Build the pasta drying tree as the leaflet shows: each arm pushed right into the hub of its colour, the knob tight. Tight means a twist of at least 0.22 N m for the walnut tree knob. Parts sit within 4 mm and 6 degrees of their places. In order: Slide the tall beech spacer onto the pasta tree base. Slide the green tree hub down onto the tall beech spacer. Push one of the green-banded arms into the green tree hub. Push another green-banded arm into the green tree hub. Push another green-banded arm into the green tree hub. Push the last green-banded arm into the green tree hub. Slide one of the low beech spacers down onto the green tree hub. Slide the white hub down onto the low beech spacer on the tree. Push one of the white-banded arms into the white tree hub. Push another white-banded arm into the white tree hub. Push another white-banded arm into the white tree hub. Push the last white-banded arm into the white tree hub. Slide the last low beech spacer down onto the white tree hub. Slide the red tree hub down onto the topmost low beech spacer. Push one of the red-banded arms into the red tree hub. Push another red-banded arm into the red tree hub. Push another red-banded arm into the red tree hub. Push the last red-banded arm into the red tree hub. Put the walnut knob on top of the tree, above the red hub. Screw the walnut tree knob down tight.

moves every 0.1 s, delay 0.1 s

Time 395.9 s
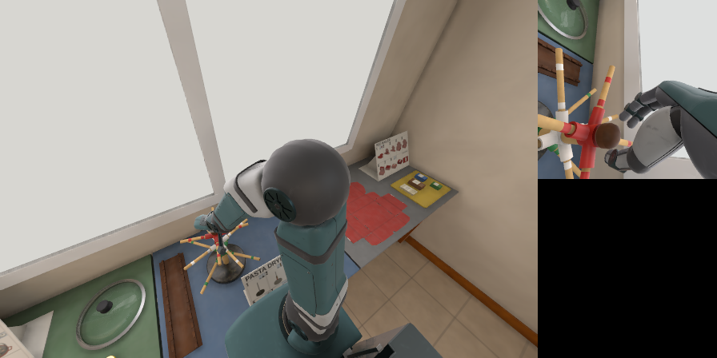C542 R442653351508589545402500519044t515517624i524577626m506576625e506534290

R500512499500500500500
hold
hold
hold
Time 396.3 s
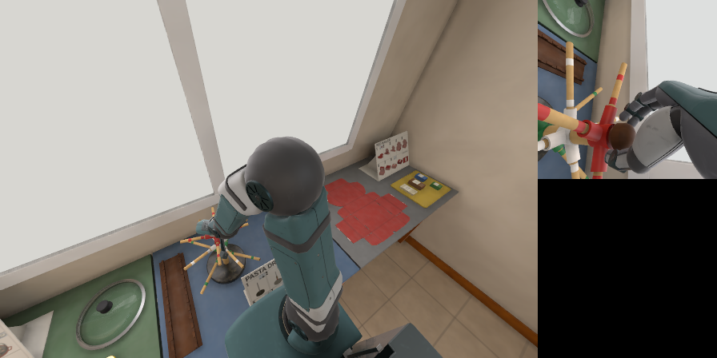C542 R442659351508588546402500518044t515517624i524577626m506576625e502536294

hold
hold
Rt500505500i500495500m500495500
hold
Ri500495500m500495500
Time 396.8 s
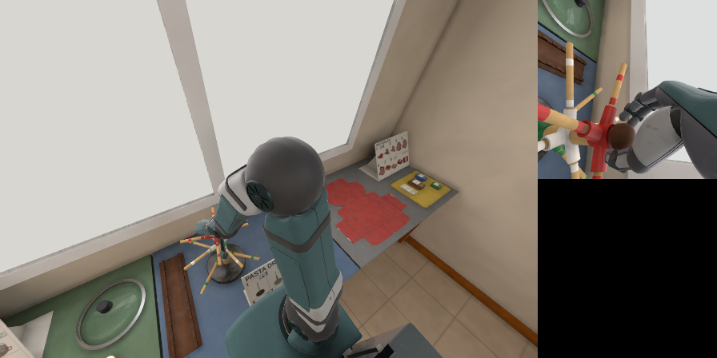C542 R442659351508588546402500518039t515519624i524574626m506574625e502536294

Rt500504500i500495500m500495500
Ri500495500m500495500
Rt500503500i500494500m500499500
Rt500499500i500499500m500499500
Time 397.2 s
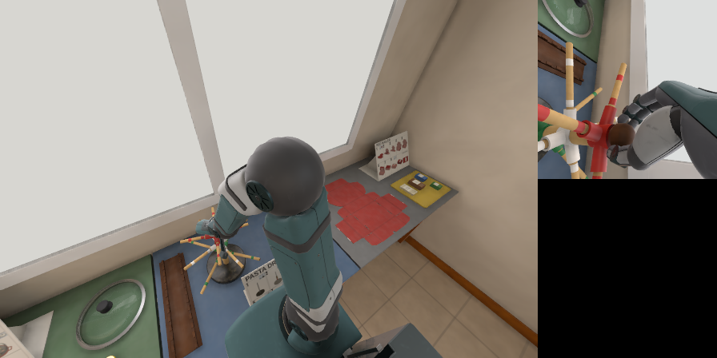C542 R442659351508588546402500518030t515523624i524568626m507569626e502536294

Rt501513497i499494498m500493497
Rt502525492i498488496m499487495
Ri498488496m499487495
Rt502524492i498487496m499487495
Rt503527491i498486496m500485494
R500499501t503530489i498484495m500483493
R500499502495505501500t504533488i498483495m499482493
R500499503491510502500t504533487
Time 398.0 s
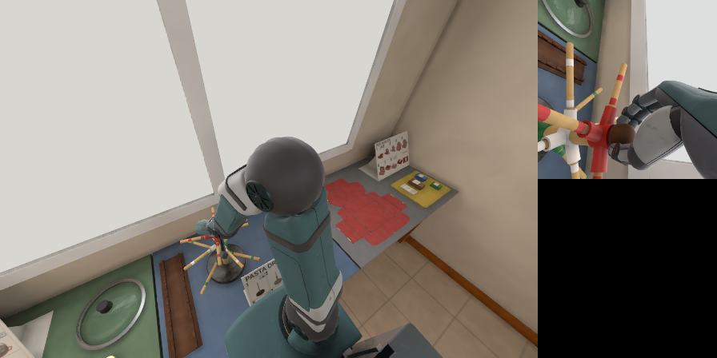C542 R442659351509590544402500520026t515526624i525565625m507567625e502536294

R500499503489512503500
R500499503489513503500t505534487i497485495
R500499504489513504500
R500499503491513504500
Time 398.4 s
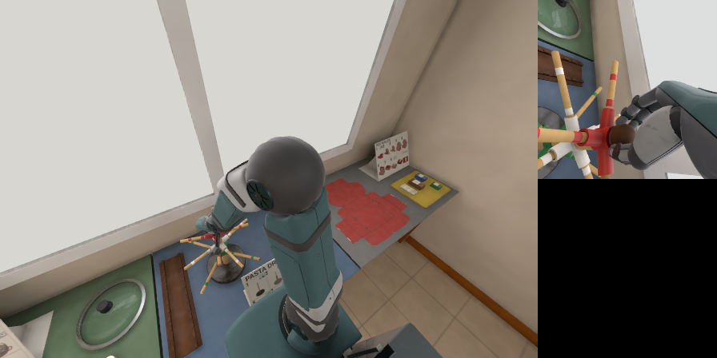C542 R441659351511595528407500537025t514526624i525564625m506567625e502536295

R501500503494508502500
hold
hold
R501500503496506502500
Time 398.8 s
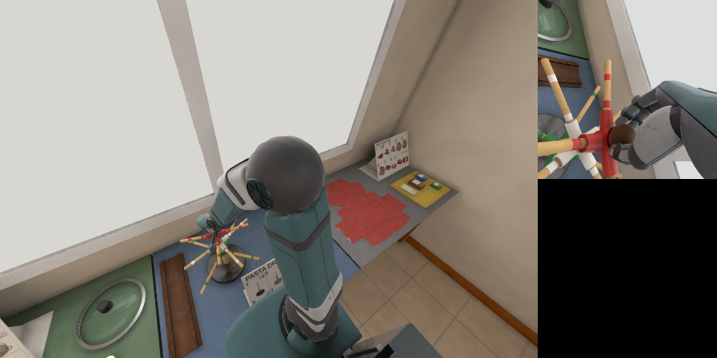C542 R441659351511597522410500543025t513525624i525563625m506567625e502536295

R501500503493512504500
R502500504491515505500t507534486i497487495
R502500504492514505500
R501500503495509503500
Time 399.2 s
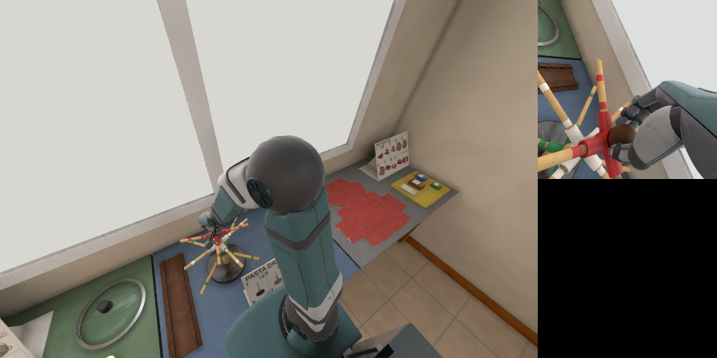C542 R441658352507599510418500557025t514526624i525563625m506567625e502536295

hold
hold
R502501502497506503500
R502501503494512505500
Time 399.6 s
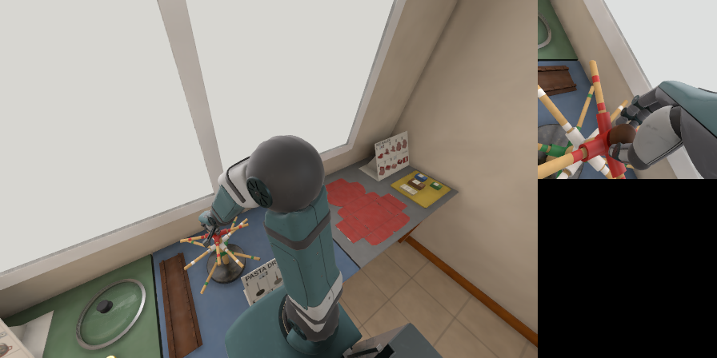C542 R441658352506599509420500560025t514526624i525563625m506567625e502536296

R502501503492514506500
R502501503493513506500
R502501503495509504500
R502501502
